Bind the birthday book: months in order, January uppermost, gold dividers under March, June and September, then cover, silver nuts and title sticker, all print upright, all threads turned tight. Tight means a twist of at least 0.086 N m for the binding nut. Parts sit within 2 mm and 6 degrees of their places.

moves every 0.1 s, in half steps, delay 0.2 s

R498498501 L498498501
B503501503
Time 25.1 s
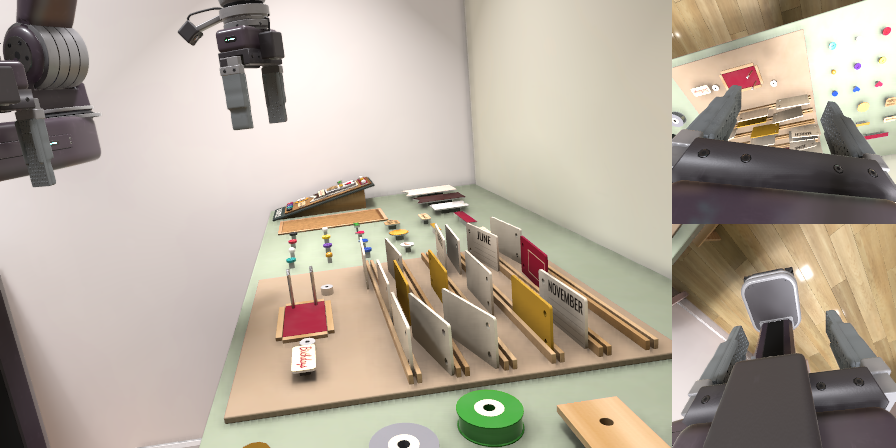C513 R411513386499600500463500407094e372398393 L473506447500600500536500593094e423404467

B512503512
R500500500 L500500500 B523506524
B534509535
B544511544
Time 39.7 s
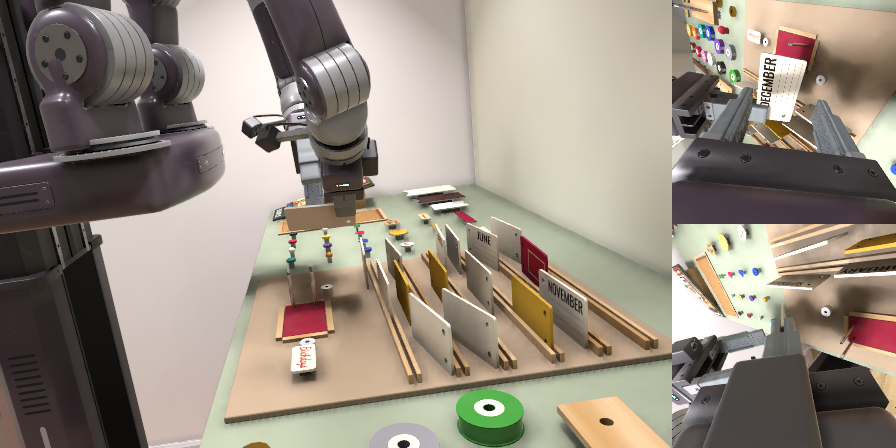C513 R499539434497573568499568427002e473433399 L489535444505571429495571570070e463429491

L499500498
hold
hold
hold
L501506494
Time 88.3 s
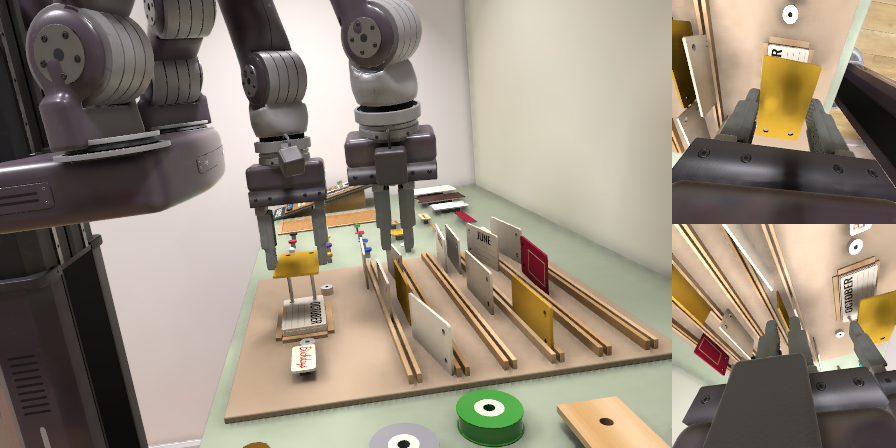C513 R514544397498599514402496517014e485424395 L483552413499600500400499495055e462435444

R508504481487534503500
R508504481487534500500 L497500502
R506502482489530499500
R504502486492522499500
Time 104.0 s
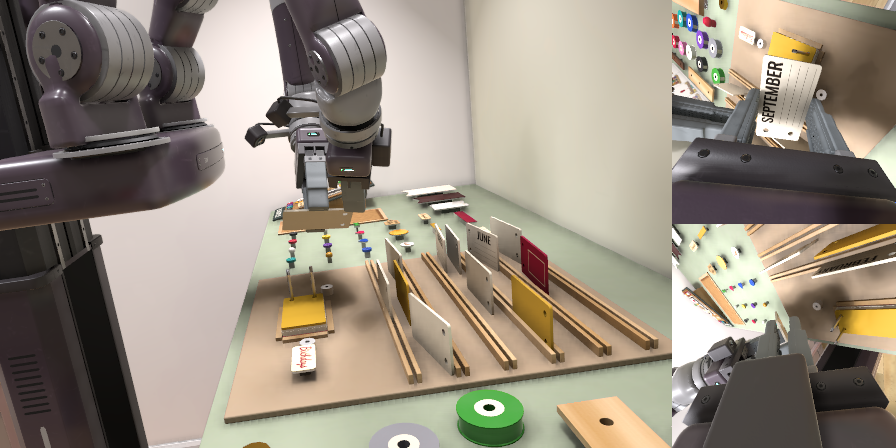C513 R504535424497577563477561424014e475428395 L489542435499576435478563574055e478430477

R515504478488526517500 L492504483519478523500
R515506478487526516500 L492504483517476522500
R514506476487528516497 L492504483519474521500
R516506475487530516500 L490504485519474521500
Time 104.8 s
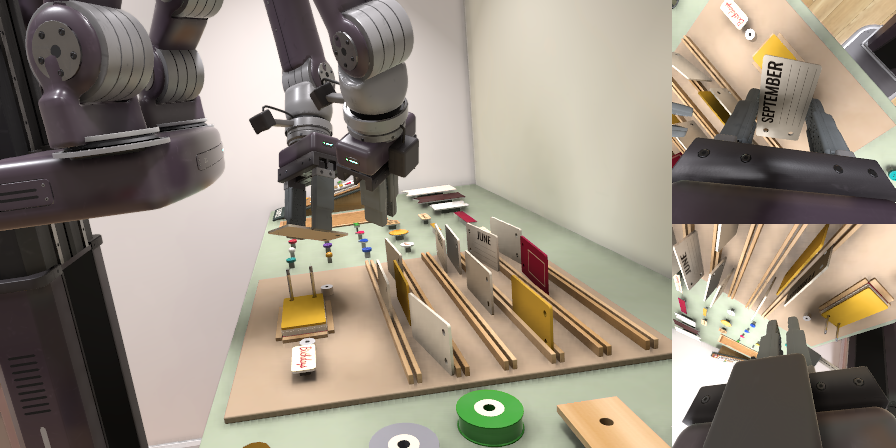C513 R511538412498588547431533436011e480427394 L486545427489590458431524569055e474427464

R514506476487530513500 L493504485520470509500
R514504476487532513500 L493504485520468509500
R516504475487532513500 L493504485519468508500
R516506475486532511500 L493504485519468505500
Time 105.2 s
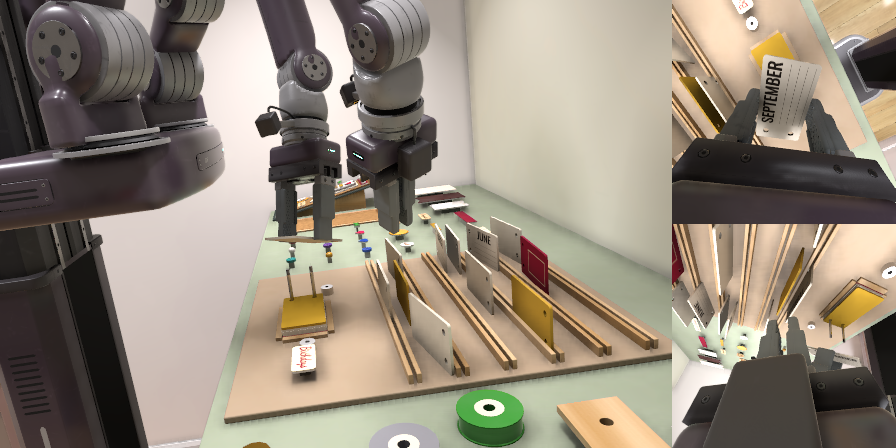C513 R515540407498592540416520449011e482427393 L485546424489594469418509556055e471427459

R516506475486534511500 L495502484521466504500
R514504473486534508500 L493502485520466502500
R514504473486534508500 L493504485519466498500
R516506475486534508500 L495504484518466496500
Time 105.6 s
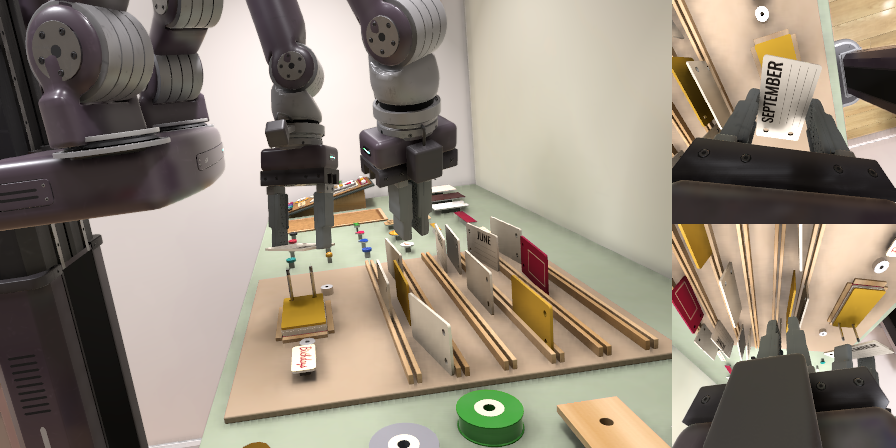C513 R519541401498595531405508471011e484427393 L484547420491598481406498535055e468428453

R517504473485534507500 L495504484516466495500
R516504475487534506500 L495510484516466495500
R516504475487536506500 L494516487512472496500
R516504472487536506500 L495520491509480495500
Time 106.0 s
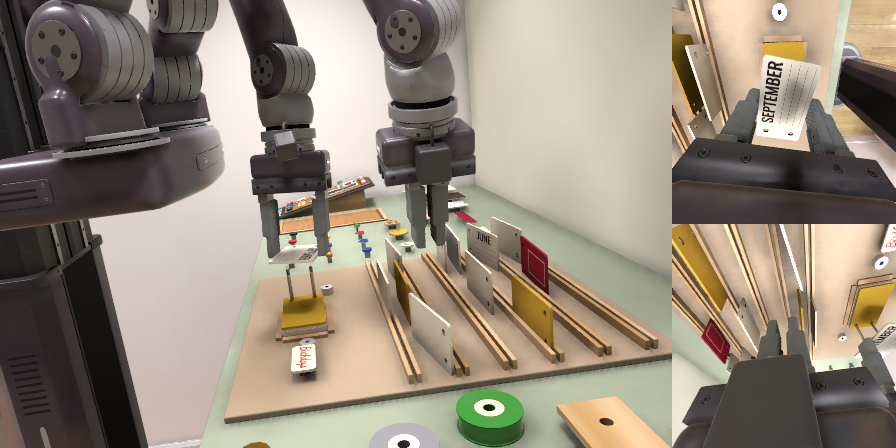C513 R523543395499598521400500496011e486428392 L483548416496600493401496510055e464431448

R514504473487536503500 L498518497505486496500
R517504473486536501500 L497510500
R516504475487534503500 L497504502
R514504476488532502500
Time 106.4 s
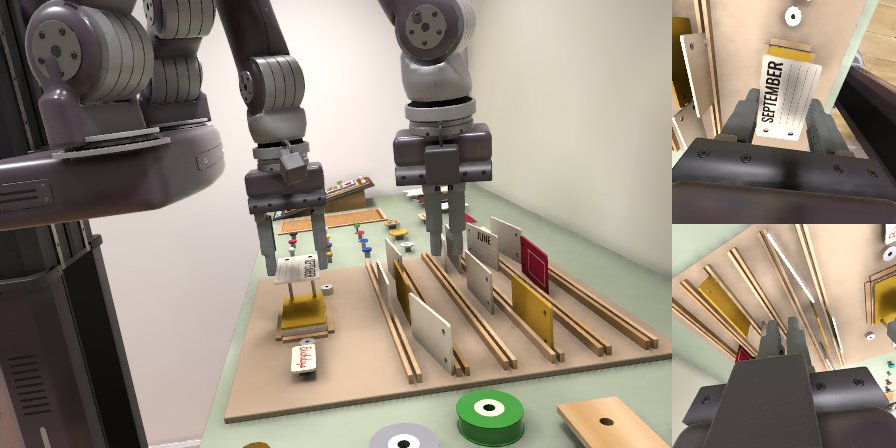C513 R527544388499599511403497524011e489429392 L483552413499600500400499493055e463435443

R511502481490526500500
R507500487492518499500 L498498501
R502500493494512499500
hold
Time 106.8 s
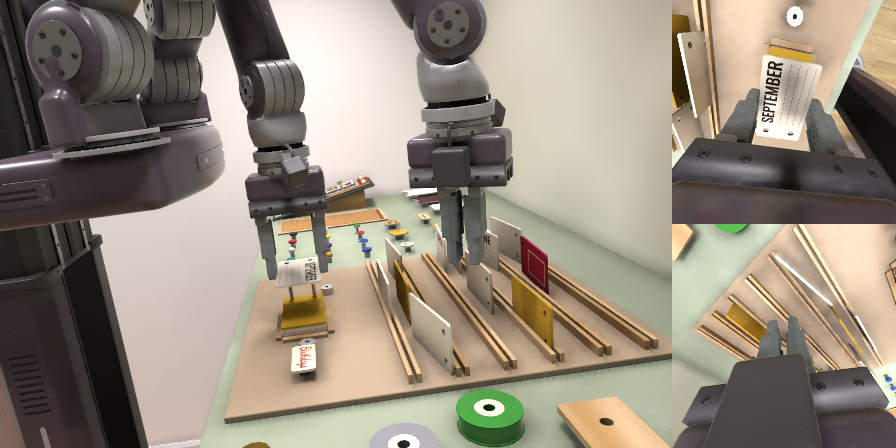C513 R530546383500600503411498546011e491431391 L483553413499600500400499493055e463436443

hold
hold
hold
hold
R497496502
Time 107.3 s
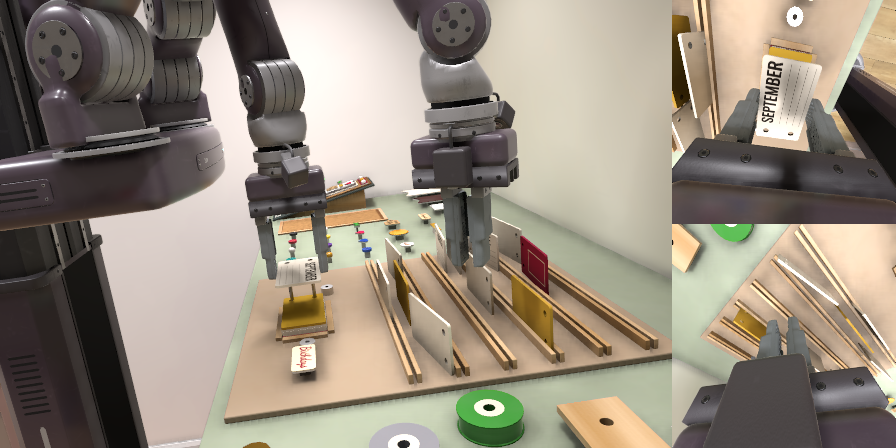C513 R531546382500600500414500551011e491431392 L483553413499600500400499493055e463436443

hold
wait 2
L497502502
L497510502
L497518502
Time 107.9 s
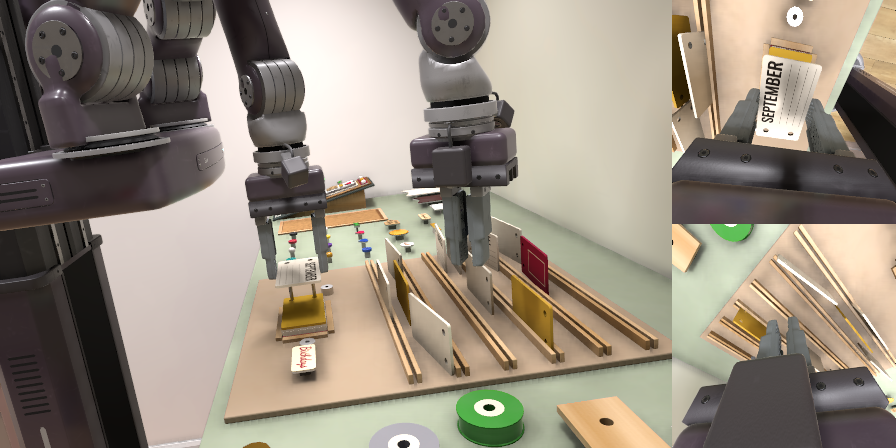C513 R531546382500600500414500551011e491431392 L483553413499600500400499493055e463436443

L497524502
L498534501
L498540501
L498534501
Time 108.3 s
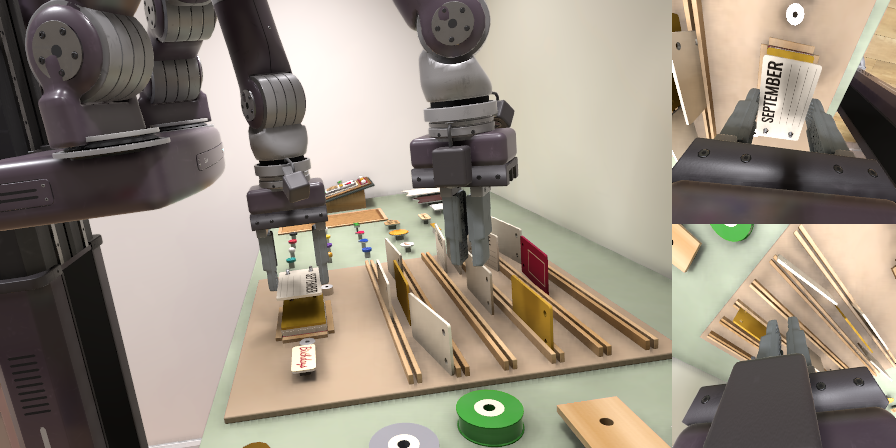C513 R531546382500600500414500551011e491431392 L483559413499600500400499493055e464440441

L498524501
L498512501
L498504501
hold
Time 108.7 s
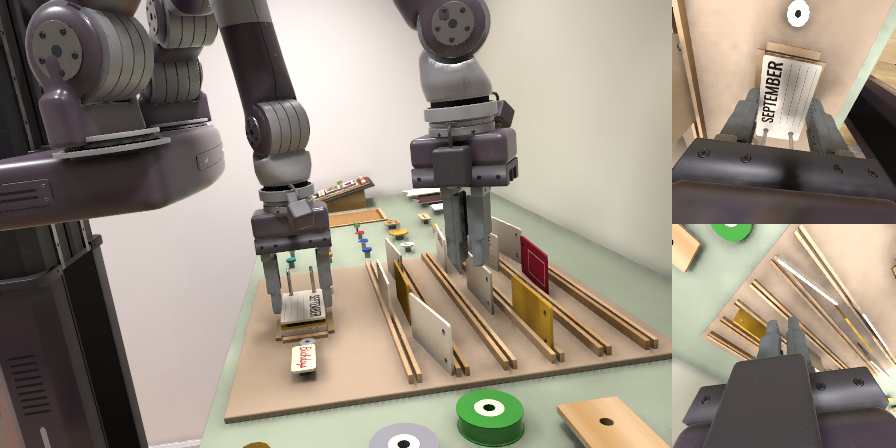C513 R531546382500600500414500551011e491431392 L483565413499600500400499493055e465445439

L497498502500502500510
hold
L498498501
hold
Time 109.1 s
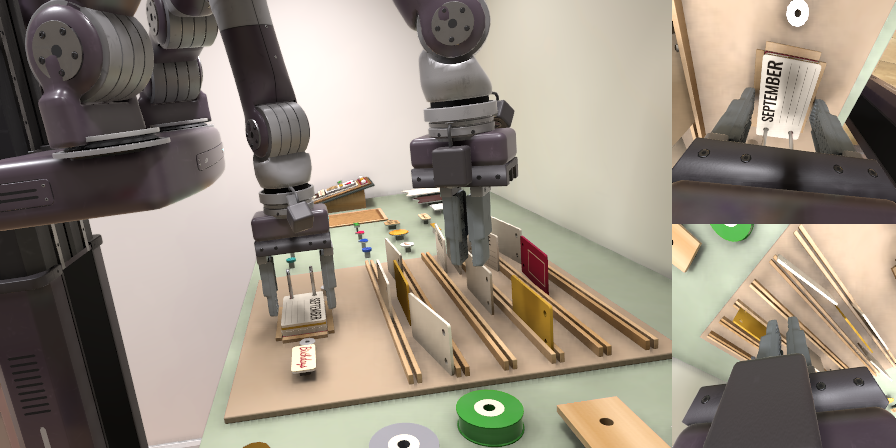C513 R531546382500600500414500551011e491431392 L483566413499600500400499494065e466445439

hold
L498498501500498500492
hold
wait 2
R499498506 L497484502
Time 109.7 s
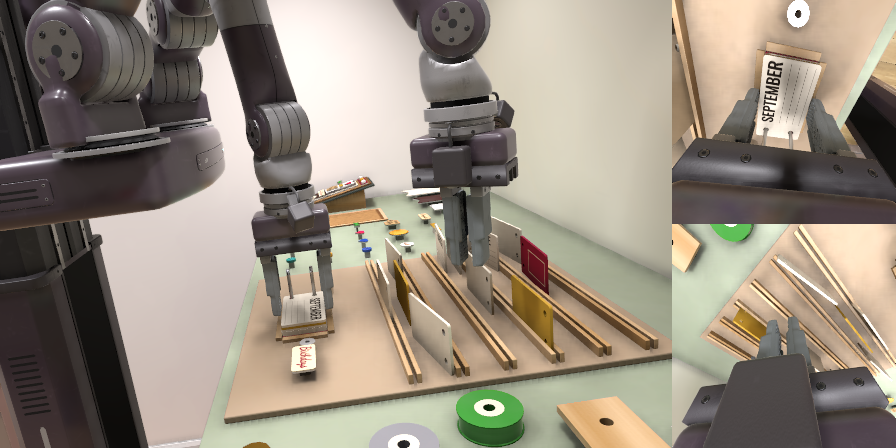C513 R531546382500600500414500551011e491431392 L483566413499600500400499493057e466445439

R501498514500496500500 L497466502
R504500537500490500500 L498442504500502500500
R508500565500482500500 L501426507498502501513
R511500588500476500500 L503432523494506505500
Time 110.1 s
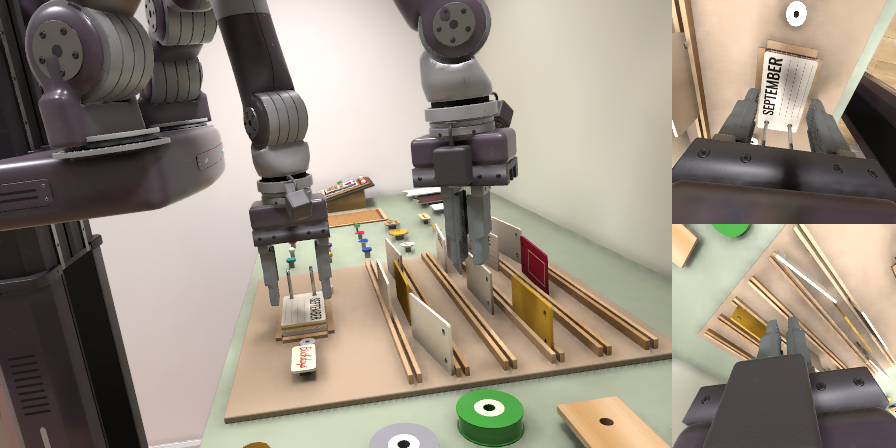C513 R531546384500600501413499549011e491431392 L483561413499600500400499493057e465443440

R515502603499472498500 L506450539485510510500
R517502609502472499500 L510464554477514513500
R517502609502472499500 L514472563472518512500
R518502606502470499500 L517476566468520505500
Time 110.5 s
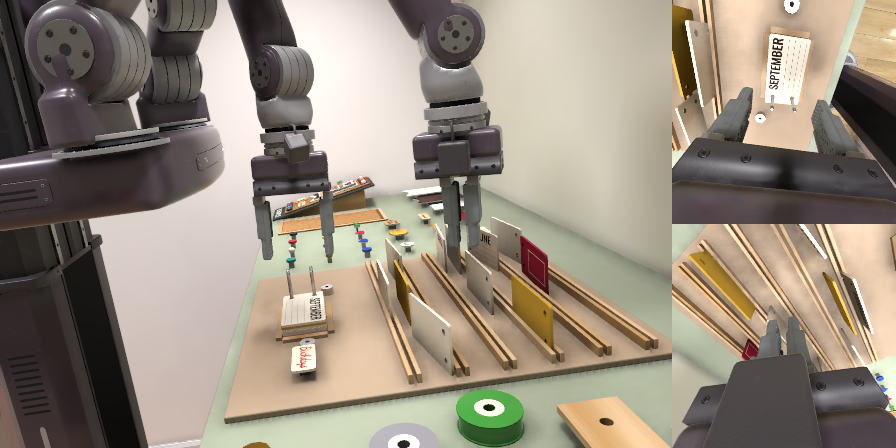C513 R535547407500600500404500529011e494432407 L484547421493599489400493501070e466428452

R517502604502472499500 L517476566467518501500
R512504592502476499500 L517478563466516496500
R510508577502480499500 L517478560466516489500
R508510552502484499500 L519478556469514484500
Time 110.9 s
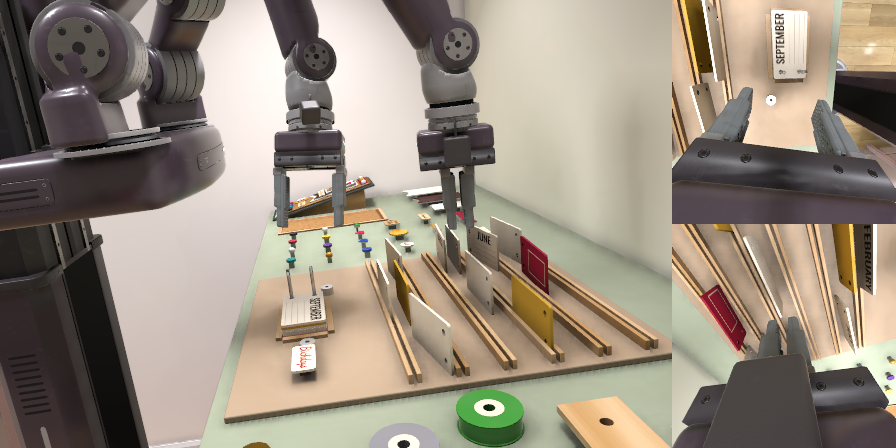C513 R538548427500600500401500511011e495435417 L487542434488594469401492514070e472424464

R505512532502490499500 L520480553471512480500
R502508516 L518480552473510476500
R501502504 L520480551476508473500
L519480549478506469500
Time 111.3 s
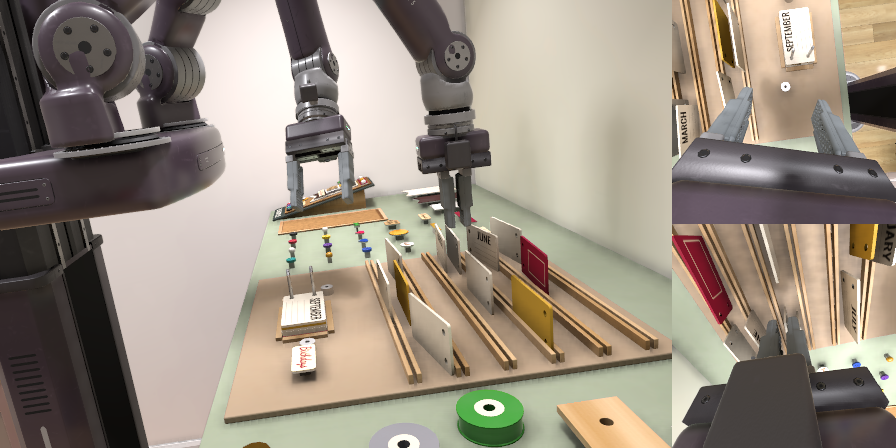C513 R540551437500600500400500501011e497439424 L492538446497585448403510523070e476421480

L517482548481506469500
L516484543485504471500
L513486533490502475500
L507492518496500485500
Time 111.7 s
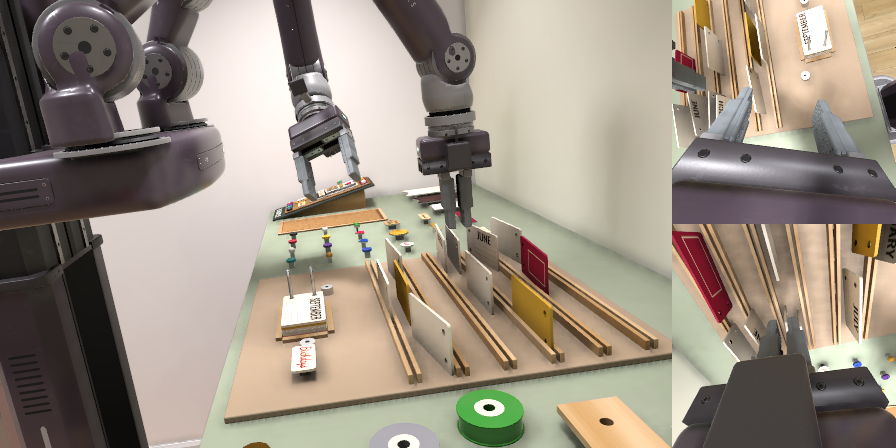C513 R540551437500600500400500501011e497439424 L497533458514573433410538523070e476422497

L501496507498500494500
hold
hold
hold
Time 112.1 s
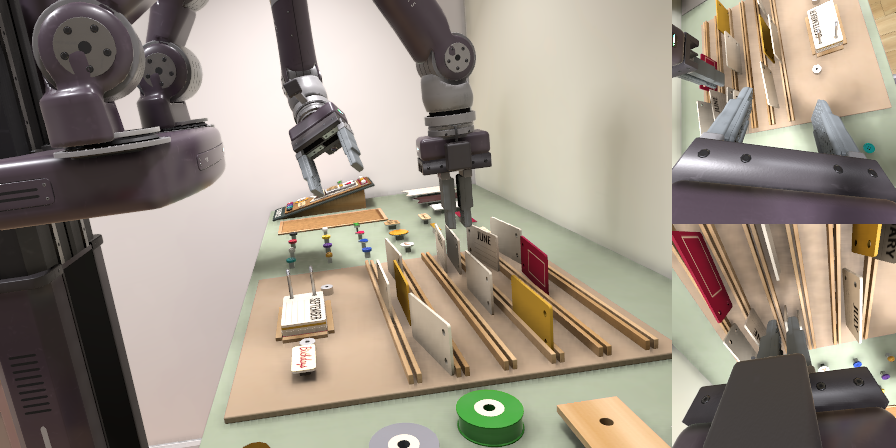C513 R540551437500600500400500501011e497439424 L498532461519570432413545522070e476423501

hold
hold
R499500498 L499500498
hold
R499498498 L499498498
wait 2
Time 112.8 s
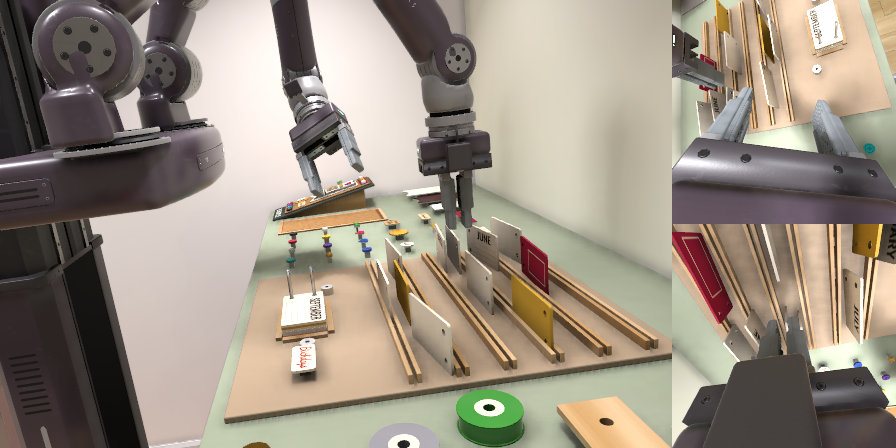C513 R540551437500600500400500501011e497439424 L498532461519570432413545522070e476423500

R499500511
R497502522
R497508522498500501500
R499514518
R499518511
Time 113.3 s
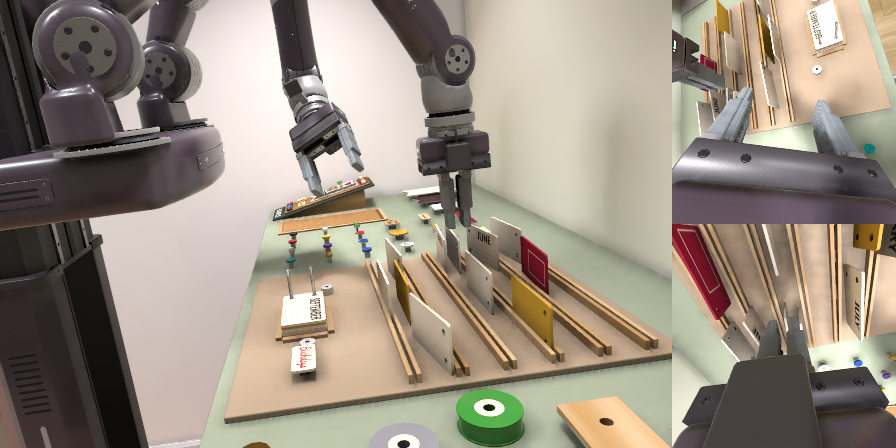C513 R540552440500600500400500501011e497441426 L498532461519571432413545522070e476423500

R497520502
R499520498
R499520498
R499518498
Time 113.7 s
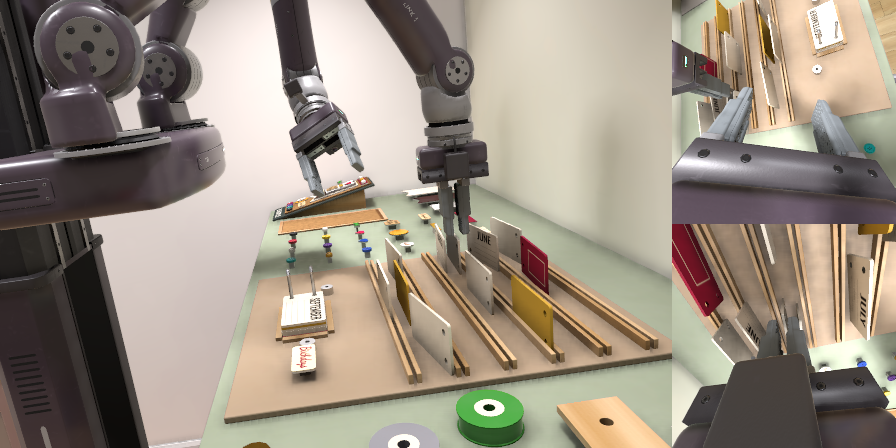C513 R540555442500600499400500501011e498443428 L498532461519570432413545522070e476423500

R497516500
R497510500
hold
R497500500
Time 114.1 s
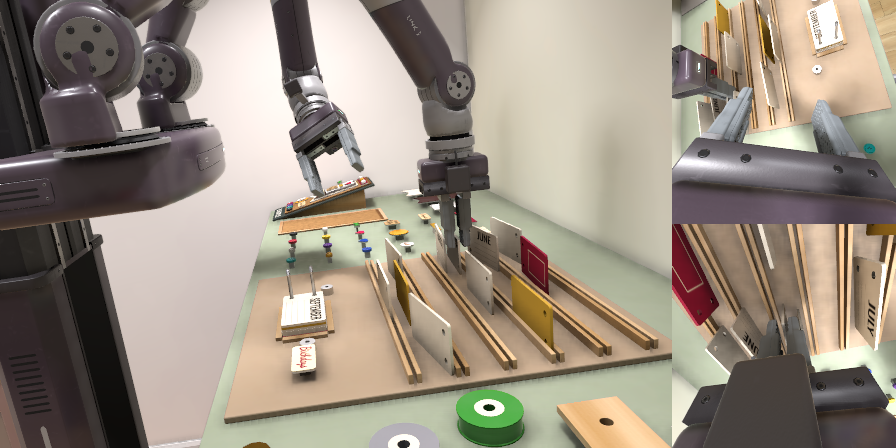C513 R540560442500600500400500501011e500447428 L498532461519570432413545522070e476423500

R497500500500500500489
hold
hold
R497498500
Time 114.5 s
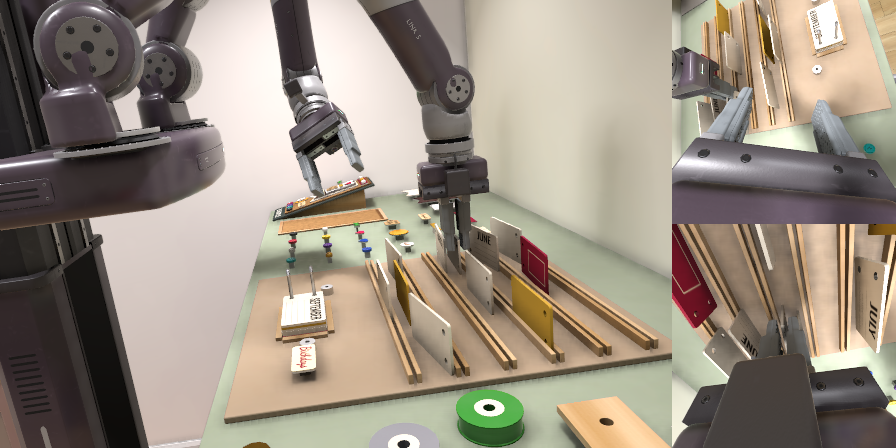C513 R540561442500600500400500501002e500447428 L498532461519570432413545522070e476423500

hold
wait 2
R499480498 L497498500502504496500
R499460498 L497498500503508490500
R497436500 L496498498503516485500
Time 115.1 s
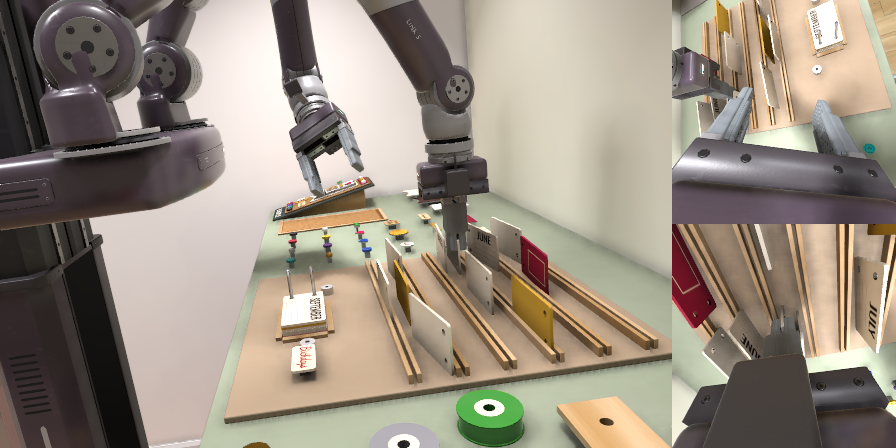C513 R539561442500600500400500501002e500447428 L498532461519570432413545522070e476423500

R497418500 L497500500507522479500
R493426498501496502500 L499500498507524477500
R489448499505490503500 L499498498507526474500
R480472498509482505500 L497498500507526474500
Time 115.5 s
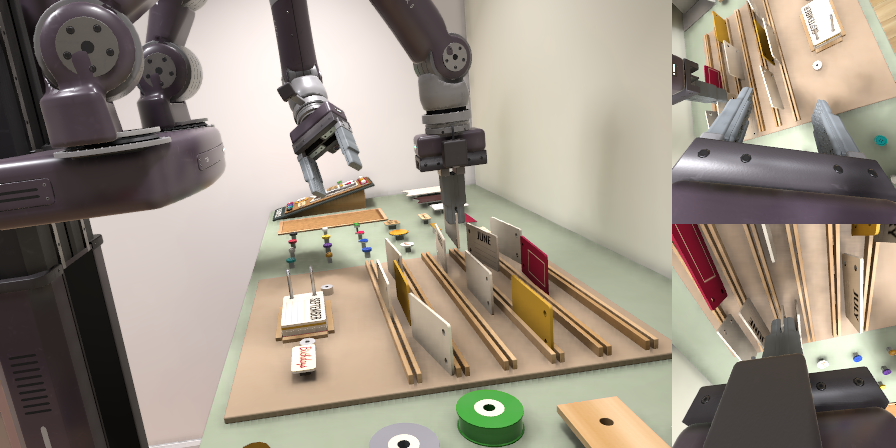C513 R540548442500600500400500501002e495438427 L498532461519571432422553533070e475423500

R475488497512474506500 L499498498507526474500
R469496496514468504500 L499498498507526474500
R468498495517466505500 L497498500507526474500
R468498495518466503500 L497500500507526474500
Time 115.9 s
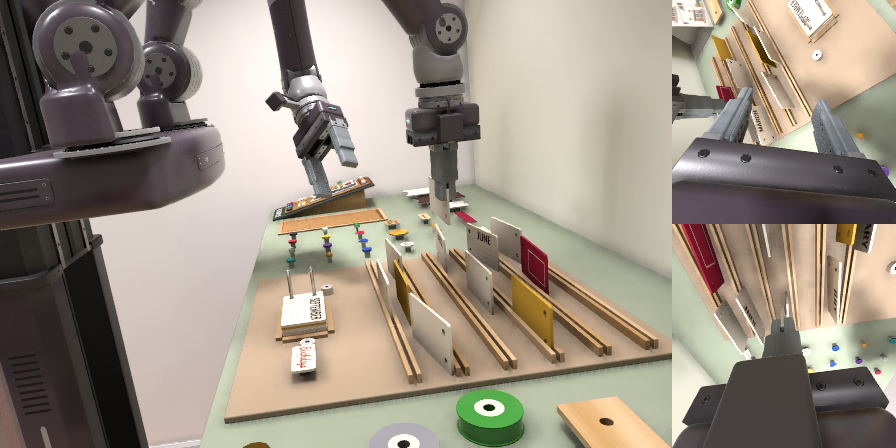C513 R535541441496600507401497484002e492431423 L498532461519571432445565552070e473423500

R466498496517466502500 L499500498509526475500
R468498498517468499500 L497498500507524479500
R469498496519468498500 L497498500503518482500
R469498496519466498500 L498500501503510488500
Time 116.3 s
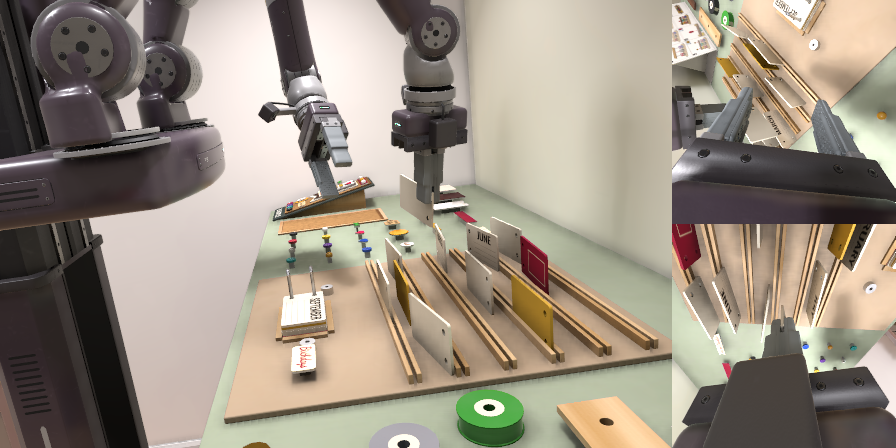C513 R529541440492598517408499462002e491430420 L498532460519571432468570564070e472423500

R468498498519466495500 L500498500503506495500
R469498496521468494500
R468496495519468492500 L497498500500500500500
R469496496521470491500
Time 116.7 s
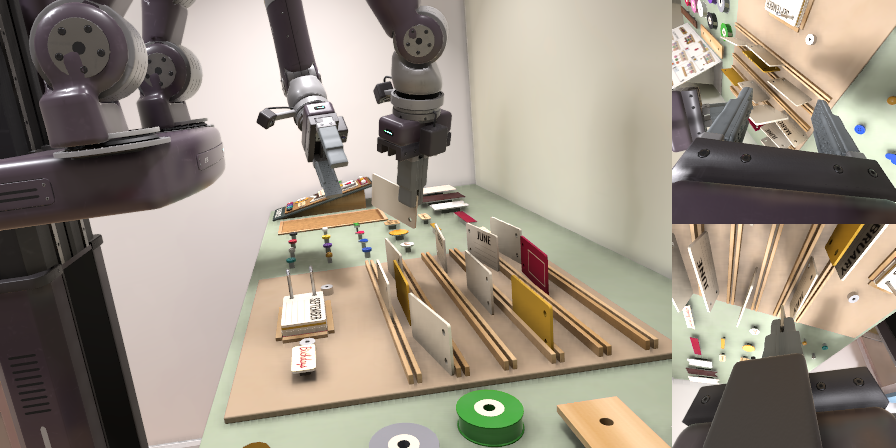C513 R522540440488595529420508441002e489429416 L498532461519571432481571568070e471424500

R469496496521470488500
R469498496520470487500
R469496496520472487500
R472496497520472484500
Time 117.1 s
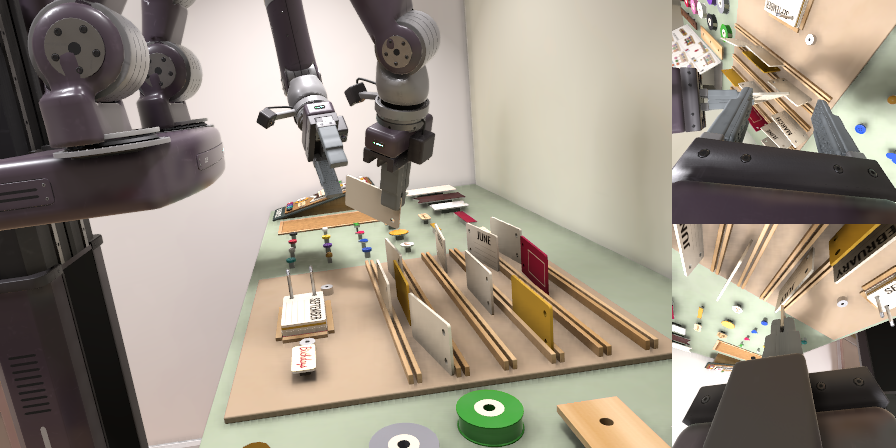C513 R516540439487590541437524426002e486429411 L497532461519571432481571568070e471423500

R472496497519472482500
R470496498519474482500
R472498497519476479500 L498500497
R473498496518476478500 L490502485500504500500
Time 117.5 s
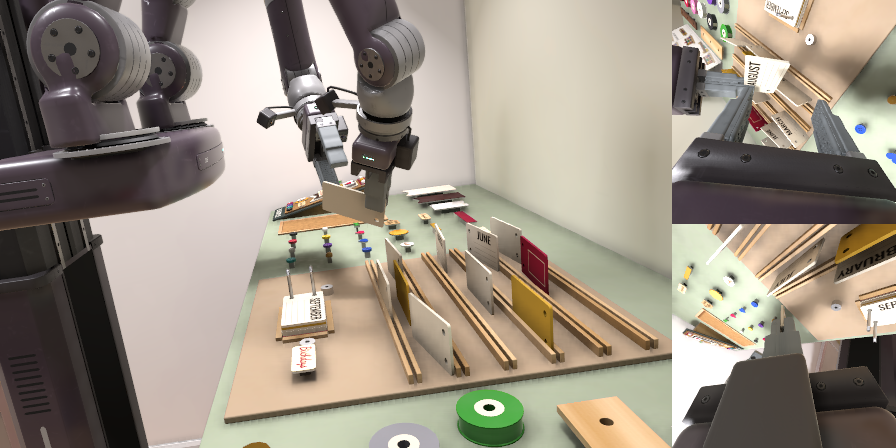C513 R510539438488585552457542420002e484429407 L498532460519571432481571568070e471423500

R472496497520476477500 L482506471500510500500
R472496497518478475500 L470512450500518500500
R475496497516480475500 L463514435500522500500
R478496497515482478500 L465512436499520498500
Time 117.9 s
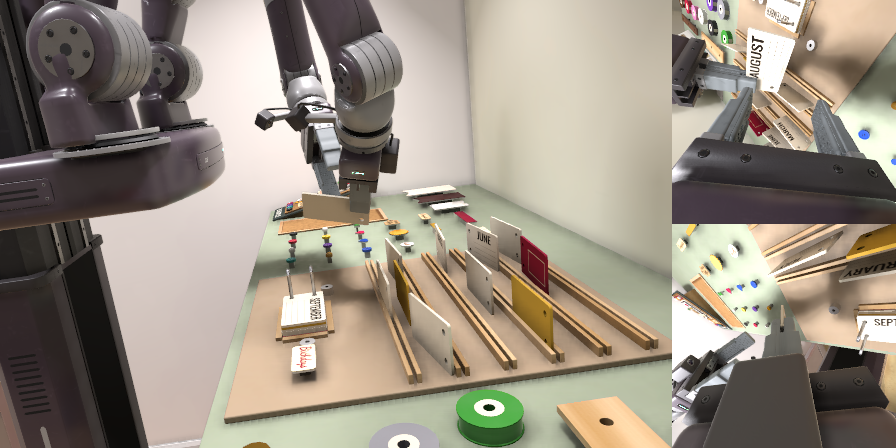C513 R504539437491578562480560422002e480431403 L496533457517571432483570569070e472424497

R482496497512486480500 L469510448499518498500
R489498499506492488500 L481506469
R493498501502496496500 L490502487498504501500
hold
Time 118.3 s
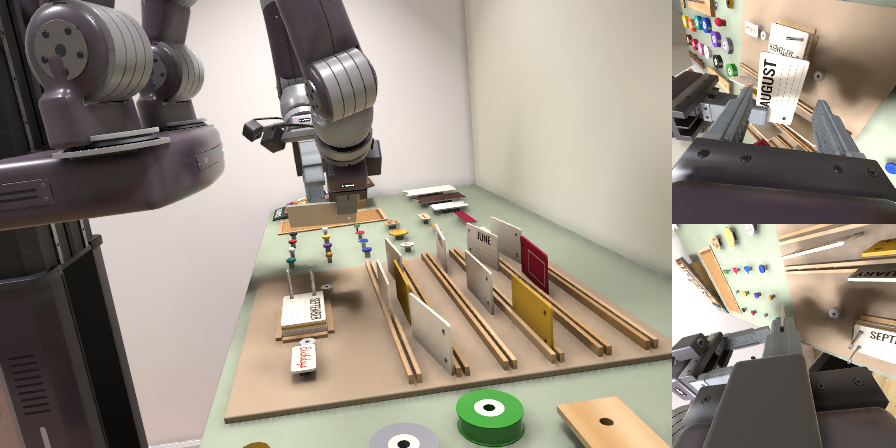C513 R500538436495571570501570429002e477433399 L489536444506571430494570571070e472427488

L498498501500502500500
hold
hold
L502504493
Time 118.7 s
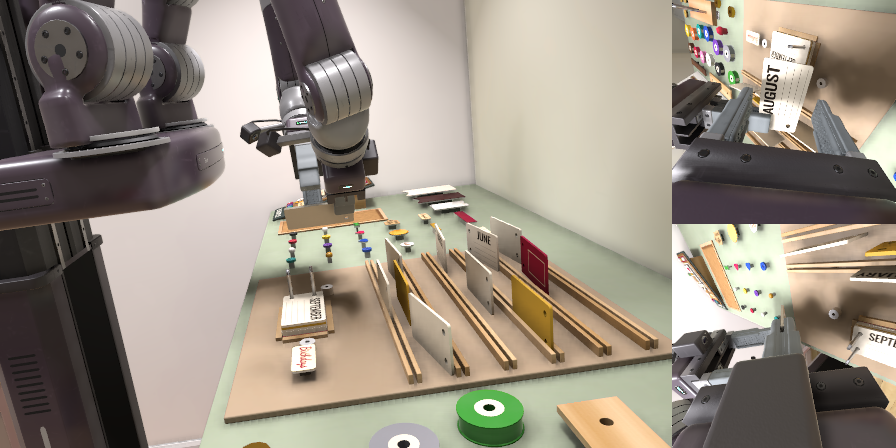C513 R499538436495571571504571430002e477433399 L488537442504571430495571571070e472428487

L507508489500498500500
L507512487
R498500501502500499500 L503514485498500501500
L502510486
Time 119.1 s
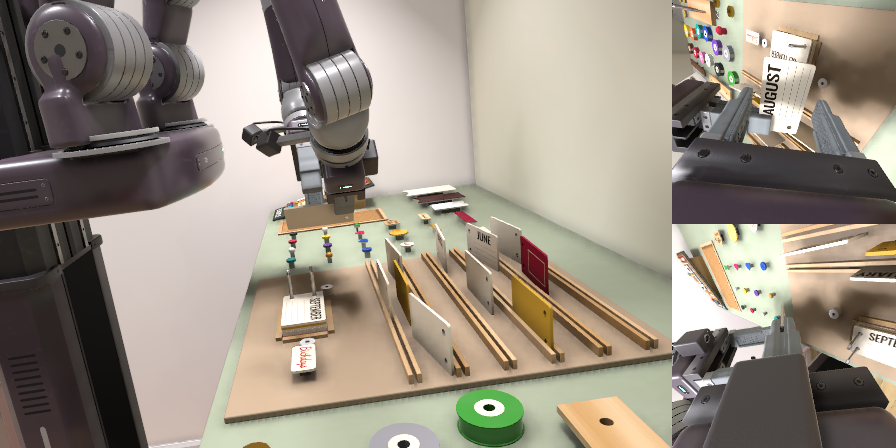C513 R499538436495571571504571429002e477433399 L489538441505571430495570571070e473429485

L499506493
L498502497
L497500500
hold
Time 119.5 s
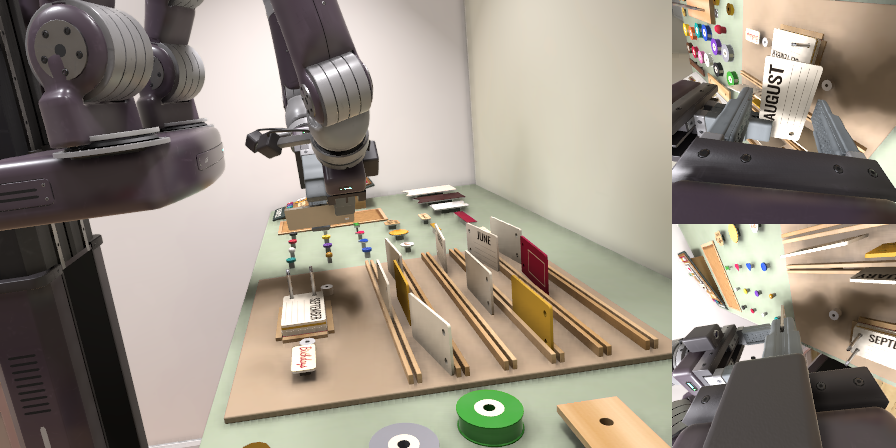C513 R499538436496570571504571430002e477433399 L490540438504571429495571570070e475432483

hold
L498498501500500500481
hold
hold
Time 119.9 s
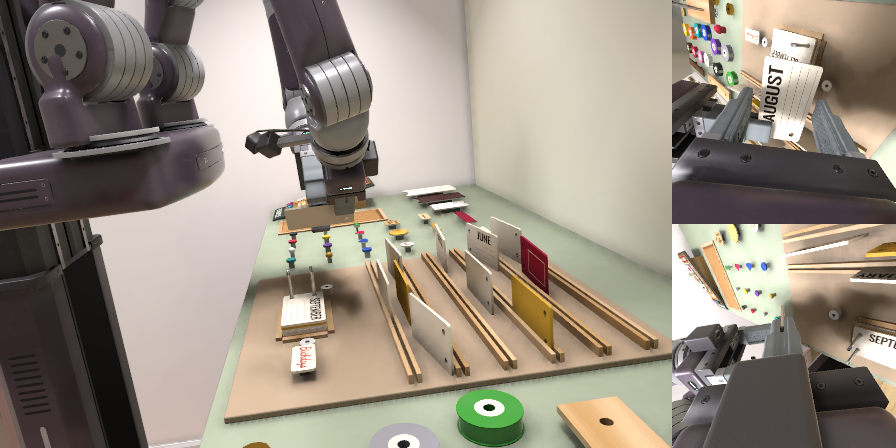C513 R499538436496570571504571430002e477433399 L490541438504571429495571570070e475432483

hold
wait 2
R498498501499500498512
hold
hold
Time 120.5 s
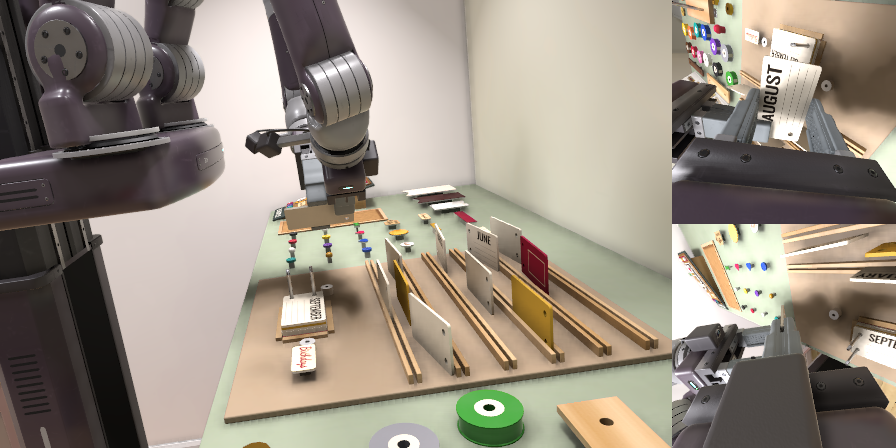C513 R499538436496570571504571430003e477433399 L490541438504571429495571570055e475432483

hold
R498496497
R498490491
R499482483498502501500
R500474472498504504500
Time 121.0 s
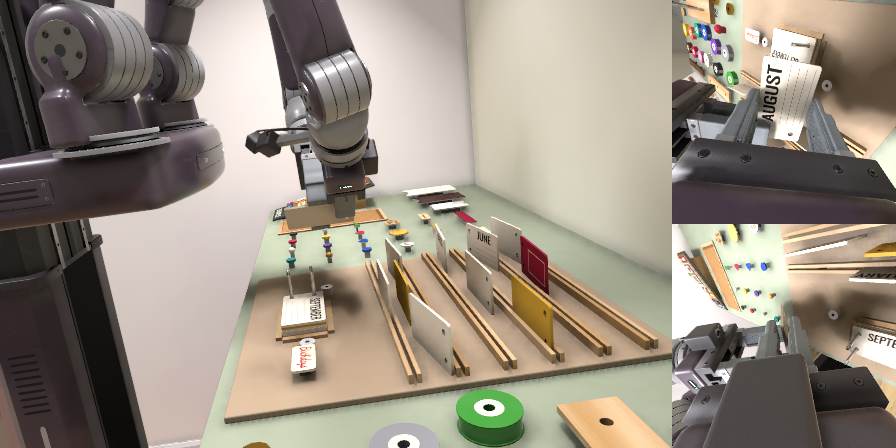C513 R499537435496570571505571430014e476432398 L490541438504571429495571570055e475432483

R502476468496508508500 L497500500501498502500
R506490472490514513500 L495500497503494508500
R509500475488520517500 L494502492507490515500
R507504477488524520500 L493502488512486521500
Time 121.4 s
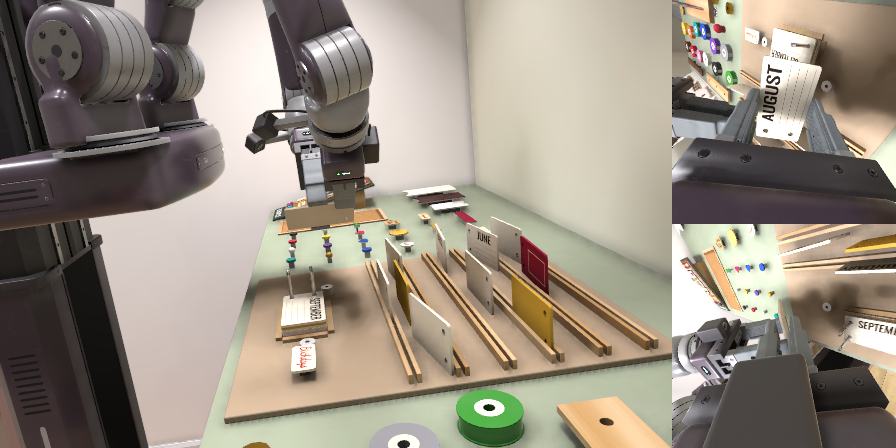C513 R500534430496572569498569428014e474429396 L490541437504571430493570571055e475432483

R509506475486526521500 L493504485516484526500
R508508478485526520500 L490504485515482529500
R508508478485524517500 L490504485516478526500
R508506478485526517500 L490506485517478525500
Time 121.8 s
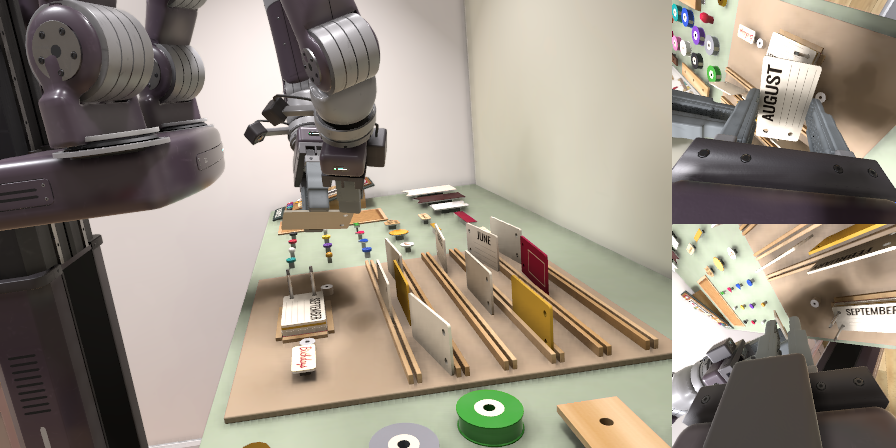C513 R502535424497578562474559424014e475427395 L489542434498578437473560575055e474430479

R508504478487526518500 L490506485519478523500
R508504478485526517500 L492504483517476522500
R508506478487528516500 L492504483519474521500
R508506478487530516500 L490504485521474519500
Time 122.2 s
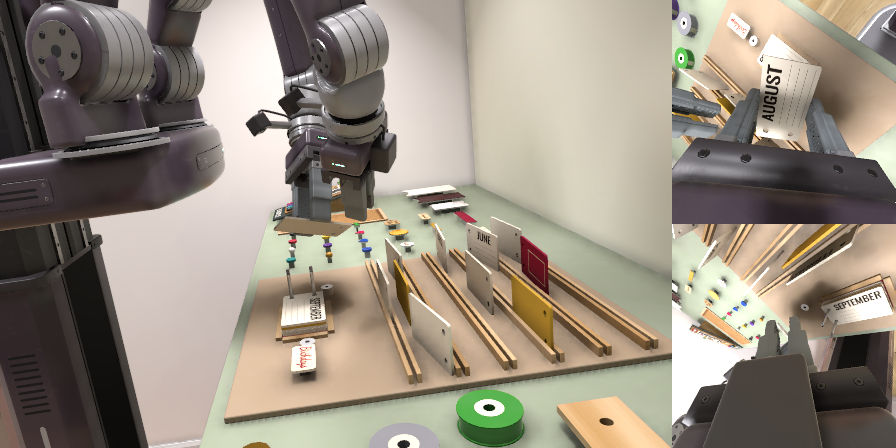C513 R505537419497584554452546425014e476426395 L487543431493585447450543575055e474428472

R509506475484530515500 L492504483519472518500
R509506475484528515500 L492504483520472515500
R508506478486530514500 L492504486521472514500
R510506477486532511500 L493504485520470512500
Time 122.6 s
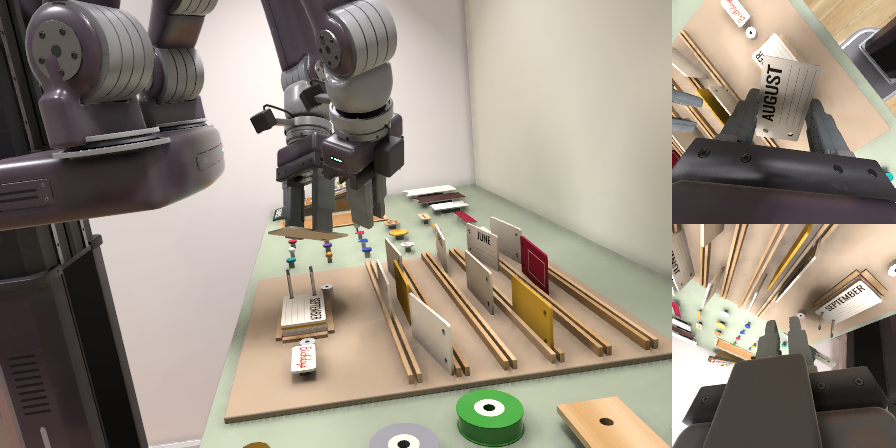C513 R507538413497589545431531434014e477425395 L486545427490590459430523568055e473427466

R507506477486530511500 L492504483519468511500
R507504477486530511500 L492504483519468508500
R510504477486532511500 L493502485521468507500
R510506477485534510500 L493502485519468505500
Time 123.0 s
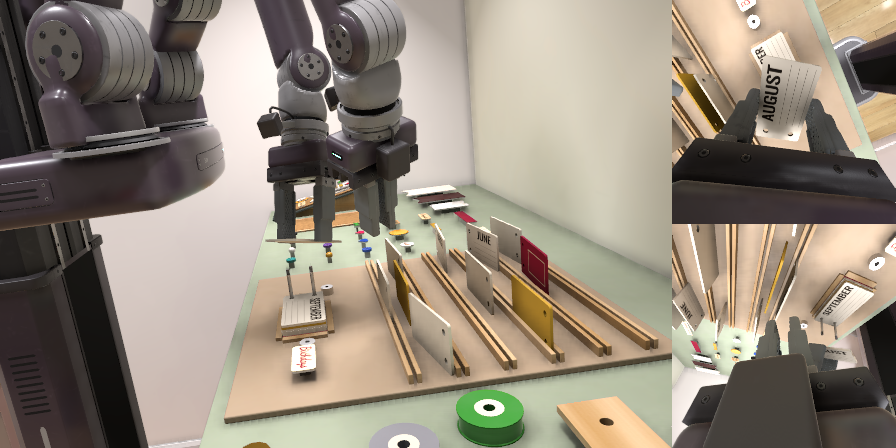C513 R510540407498594534414516452014e480424395 L485546422489595472414505550055e470427458

R510506477485534510500 L493504485520466502500
R509504475485534510500 L495504484518466501500
R509504475485534507500 L495504484520466499500
R511506476485534504500 L495502484519466498500
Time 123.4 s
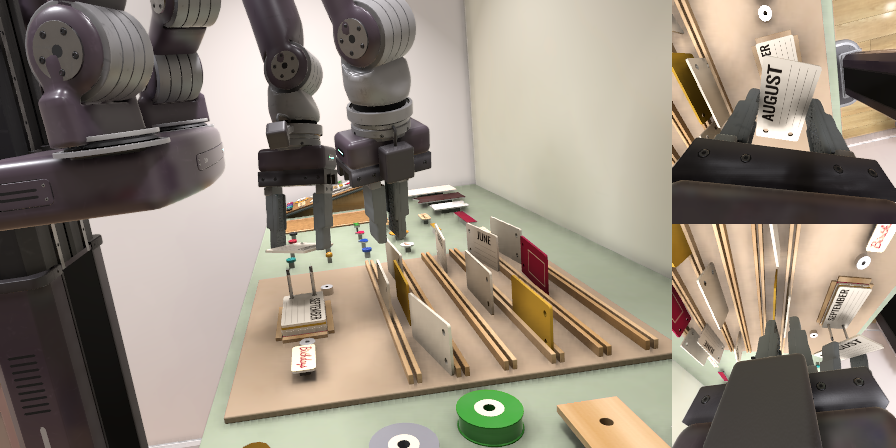C513 R512542401498597524403504475014e482424395 L484547418492598484404497528055e467429452

R509506475485534504500 L495506484516466495500
R509504475485534504500 L494514487515468493500
R510504477485534504500 L494518489511474494500
R510504477484536502500 L497520492506480495500
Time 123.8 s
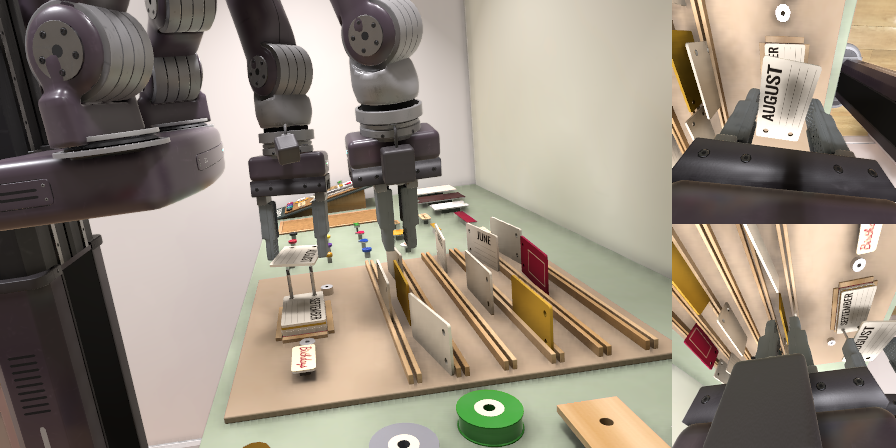C513 R515543395499599513400499501014e484424395 L483549414497600497400497503055e463432446

R510504477486534501500 L498516497503488498500
R508504478487530500500 L497508500502496499500
R505502483489524499500 L498502501
R503500490493516498500
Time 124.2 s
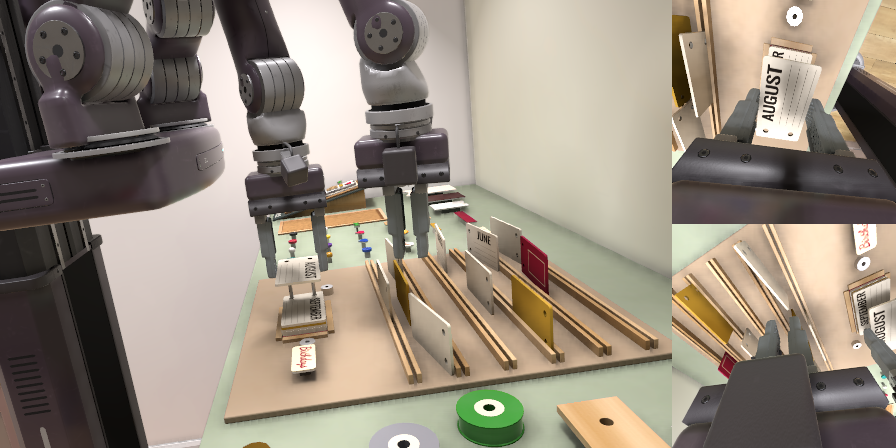C513 R517545391499600504403499523014e486425395 L483553413499600500400499493055e463435443

R500498497497508500500
R499498498
hold
hold
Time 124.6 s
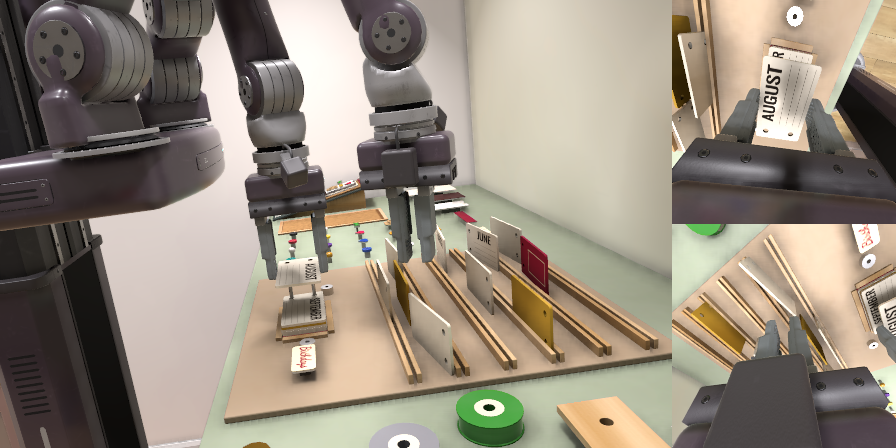C513 R518545388500600500406500533014e487425395 L483553413500600500400500493055e463436443

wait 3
R498498504 L498498504
hold
hold
R497498502
hold
